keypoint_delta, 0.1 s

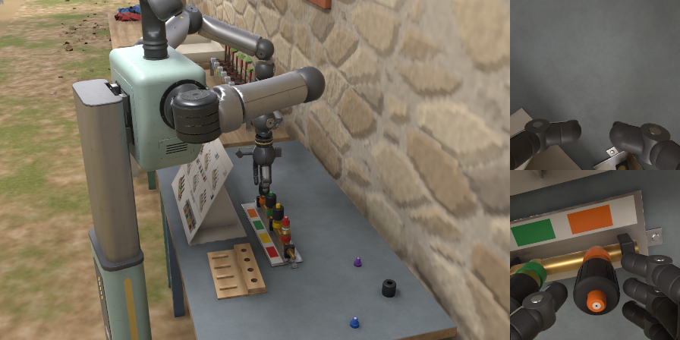R 29 890 1652, 1 100 -2, -12 2 99, 45, tips 0 -32 145, 23 29 147, 0 31 147, -23 30 147. L 37 807 1943, 1 100 0, 91 -1 -41, 20, tips 0 20 129, 23 -102 129, 0 -18 130, -23 -102 129. Base. Camera 1006, 0 45 89, 100 0 0

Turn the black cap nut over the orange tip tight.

R501501500529500507469500495t500500500i500500500m500500500r500500500 L500501500504499498496499502t500500500i500500500m500500500r500500500 B500500500
